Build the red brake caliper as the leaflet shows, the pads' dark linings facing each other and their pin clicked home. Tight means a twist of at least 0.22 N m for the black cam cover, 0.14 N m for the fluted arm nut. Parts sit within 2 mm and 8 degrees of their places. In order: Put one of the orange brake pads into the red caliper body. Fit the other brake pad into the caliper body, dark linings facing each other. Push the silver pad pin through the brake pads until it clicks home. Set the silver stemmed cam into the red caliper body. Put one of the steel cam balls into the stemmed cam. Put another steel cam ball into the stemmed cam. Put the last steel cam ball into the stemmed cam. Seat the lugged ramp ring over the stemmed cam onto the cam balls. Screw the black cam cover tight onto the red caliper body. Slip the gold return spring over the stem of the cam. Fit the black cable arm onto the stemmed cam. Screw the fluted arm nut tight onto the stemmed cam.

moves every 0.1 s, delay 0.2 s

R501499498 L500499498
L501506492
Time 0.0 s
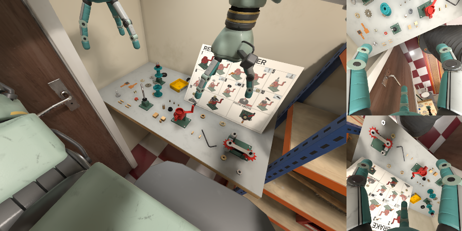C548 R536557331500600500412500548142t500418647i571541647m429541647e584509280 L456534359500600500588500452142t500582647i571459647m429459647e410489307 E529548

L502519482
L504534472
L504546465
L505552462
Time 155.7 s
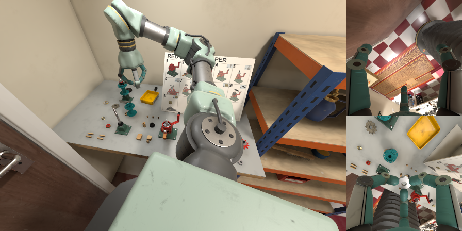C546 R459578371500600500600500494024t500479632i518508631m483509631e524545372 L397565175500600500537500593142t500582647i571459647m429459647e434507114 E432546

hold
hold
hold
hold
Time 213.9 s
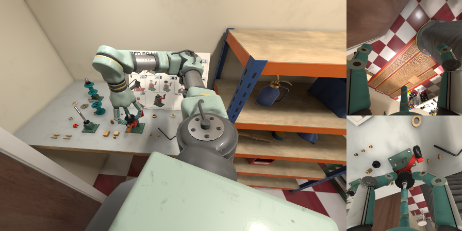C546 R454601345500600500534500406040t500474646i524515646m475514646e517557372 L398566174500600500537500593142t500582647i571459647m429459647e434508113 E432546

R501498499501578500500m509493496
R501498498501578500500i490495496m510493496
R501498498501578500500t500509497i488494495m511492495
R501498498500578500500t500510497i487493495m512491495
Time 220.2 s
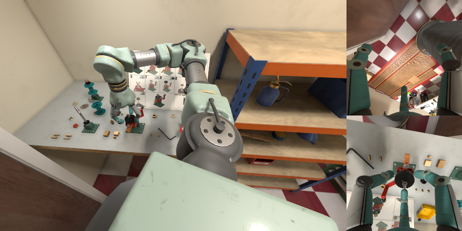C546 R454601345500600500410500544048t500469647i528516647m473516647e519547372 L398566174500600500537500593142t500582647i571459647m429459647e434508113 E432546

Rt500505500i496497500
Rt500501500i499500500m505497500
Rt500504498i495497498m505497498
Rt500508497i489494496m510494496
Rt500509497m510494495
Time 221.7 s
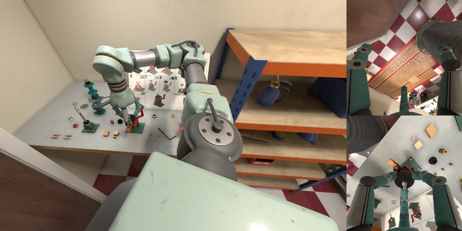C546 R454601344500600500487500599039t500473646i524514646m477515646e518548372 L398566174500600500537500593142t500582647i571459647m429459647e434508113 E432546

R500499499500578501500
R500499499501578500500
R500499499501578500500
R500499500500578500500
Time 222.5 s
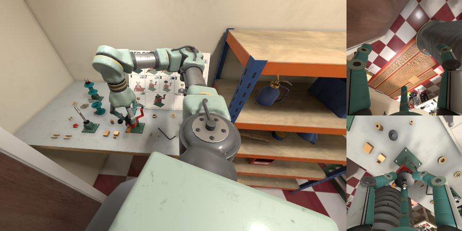C546 R454601345500600500600500503039t500473646i524514646m476514646e517553372 L398566174500600500537500593142t500582647i571459647m429459647e434508113 E432546

R500499500501578500500
R501500500500578500500
R501499500500578500500
R501499499500578500500
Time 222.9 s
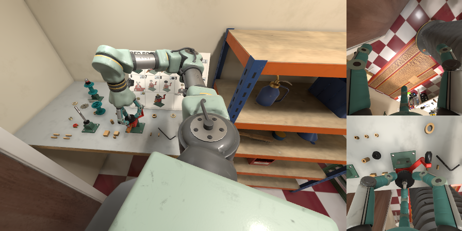C546 R454601345500600500569500428039t500474646i524514646m476514646e517555372 L398566174500600500537500593142t500582647i571459647m429459647e434508113 E432546

R501499499501578500500
R501499499501578500500
R501499499501578500500
R501499499500578500500
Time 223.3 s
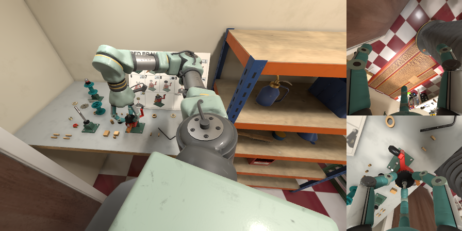C546 R454601345500600500482500402039t500474646i524514646m476514646e516558372 L398566174500600500537500593142t500582647i571459647m429459647e434508113 E432546

R501499499500578500500
R501499498500578500500
R501500498501578500500e495510499
R501500498501565500500
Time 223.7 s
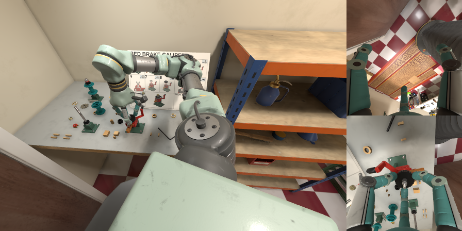C546 R454601345500600500415500448039t500474646i525514646m477514646e516561372 L398566174500600500537500593142t500582647i571459647m429459647e434508113 E432546

R501500498500543500500t500507498i489495496m510493496
hold
hold
R501499499500502500500t500509497i488495496
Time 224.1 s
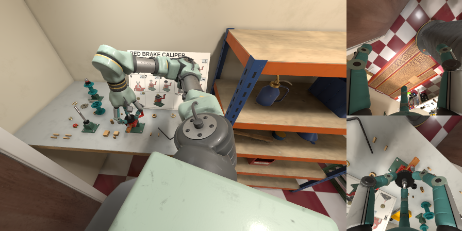C546 R454601345500600500400500502039t500473646i525514646m477514646e515563371 L398566174500600500537500593142t500582647i571459647m429459647e434508113 E432546

Rt500510496i487494495m511492495
Rt500508497i490495496m509494496
Rt500502499i497498499m503498499
Rt500499500i501500500m499500500
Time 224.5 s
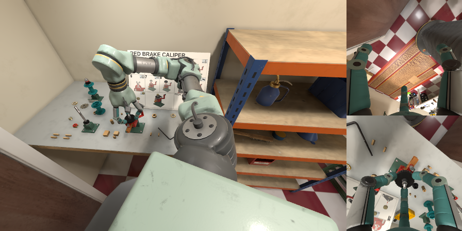C546 R454601345500600500400500504040t500472646i525514646m476514646e515563371 L398566174500600500537500593142t500582647i571459647m429459647e434508113 E432546

Rt500497500i502501500m498501500
Rt500497500i502501500m497502500
Rt500496500i503502500m497502500
Rt500495500i504503500m495502500
Rt500496500i503502500m496502500
hold
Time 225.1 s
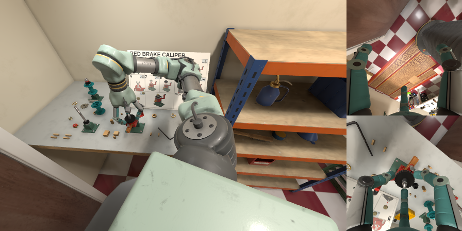C546 R454601345500600500400500504048t500468646i528516646m473516646e515563371 L398566174500600500537500593142t500582647i571459647m429459647e434508113 E432546

Rt500499500
hold
R501496498
R501493498500497500500
R500492498500480500500
R500492499500460500500
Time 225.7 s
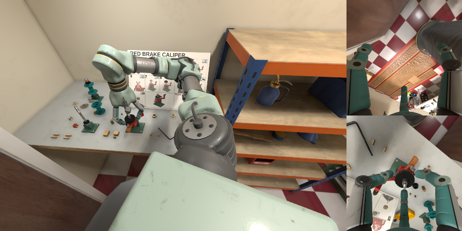C546 R454601345500600500400500504055t500465646i531518647m470518646e515563371 L398566174500600500537500593142t500582647i571459647m429459647e434508113 E432546

R500495499500444500500
R501497499500437500500
R501499499500434500500
R501499499500433500500
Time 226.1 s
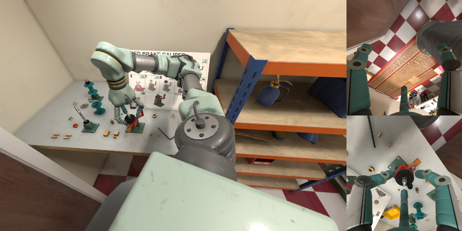C546 R454599345501600500407501464055t500465646i531518647m470518646e515560372 L398566174500600500537500593142t500582647i571459647m429459647e434508113 E432546

R500500499500433501500
R500500499500433500500
R500500499500433500500
R500500498500433500500
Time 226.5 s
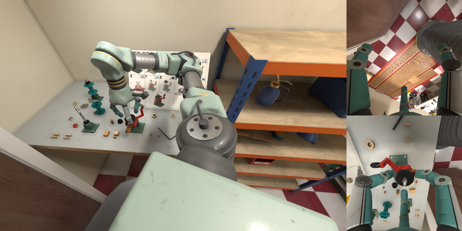C546 R454599345500600500453500412055t500465646i531518647m470518646e516557372 L398566174500600500537500593142t500582647i571459647m429459647e434508113 E432546

R500501498500434500500
R500503498500437500500
R501505498500453500500
R501507499
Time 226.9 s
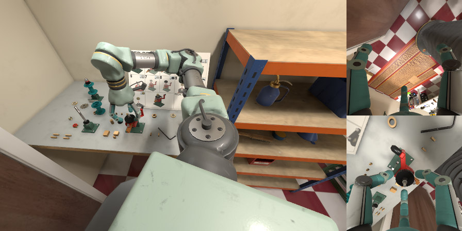C546 R454599345500600500523500403055t500465646i531518647m470518646e517555372 L398566174500600500537500593142t500582647i571459647m429459647e434508113 E432546

hold
hold
hold
R500499498
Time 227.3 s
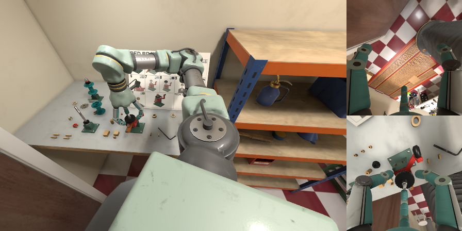C546 R454601345500600500552500415055t500465646i531518647m470518646e517555372 L398566174500600500537500593142t500582647i571459647m429459647e434508113 E432546

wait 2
Rt500505500i496498500m504498500
hold
Rt500505500i496498500
Rt500504500i496498500m504498500
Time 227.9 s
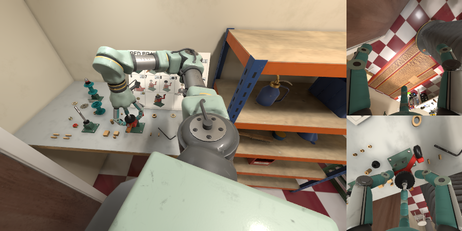C546 R454602345500600500553500415050t500467646i529517647m471517646e517555372 L398566174500600500537500593142t500582647i571459647m429459647e434508113 E432546

Rt500504500i496498500m504498500
Rt500504500i499499500m504498500
Rt500502499i496498499m503498499
Rt500508497i489493496m510494496
R501499499t500513495i482489492m517490493
Rt500515494i480488490m519489491
R501499499500506500500i481489491
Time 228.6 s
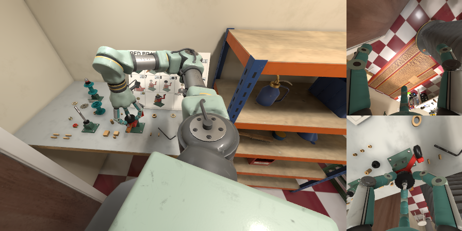C546 R454602345500600500553500415039t500473646i524514646m476514646e517555372 L398566174500600500537500593142t500582647i571459647m429459647e434508113 E432546

R501498499500516500500
R501498499500527500500
R501498499500533500500
R501499499501536500500
R501498499501537500500
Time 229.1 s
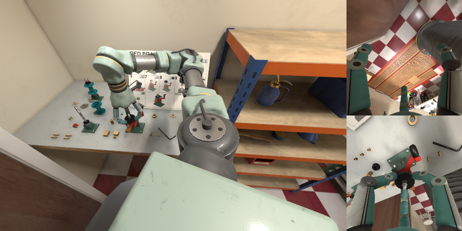C546 R454602345500600500541500409039t500474646i524514646m476514646e517556372 L398566174500600500537500593142t500582647i571459647m429459647e434508113 E432546

R501498499501537500500
R501498499500537500500
R501499499500537500500
R501498499500537501500
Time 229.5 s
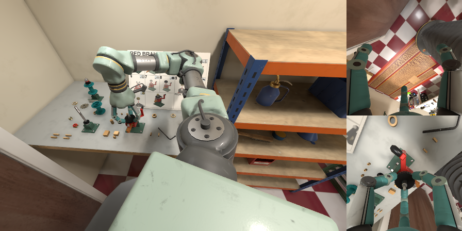C546 R454602345501600500498500400039t500474646i524514646m476514646e517557372 L398566174500600500537500593142t500582647i571459647m429459647e434508113 E432546

R501498499500537500500
R501498499500537500500
R501498499500531500500
R501498499501521500500
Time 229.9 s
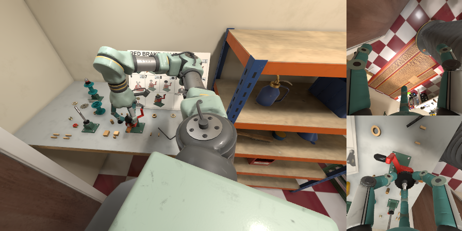C546 R454602345500600500460500409039t500474646i525514646m476515646e517559372 L398566174500600500537500593142t500582647i571459647m429459647e434508113 E432546

hold
hold
hold
hold
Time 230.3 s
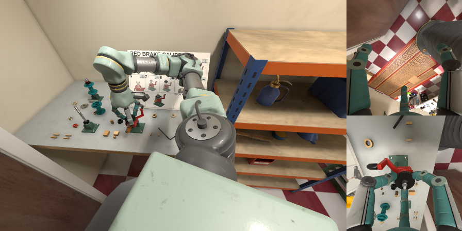C546 R454602345500600500440500420039t500474646i525514646m476515646e517559372 L398566174500600500537500593142t500582647i571459647m429459647e434508113 E432546

Rt500510496i485493494m513491494
Rt500503499i495498499m505497499
Rt500499500i501500500m499500500
Rt500498500i501501500m498501500
Rt500497500i502501500m497501500
R500499498t500496500i503502500m497502500
Rt500494500i504502500m495502500
Ri503502500m497501500
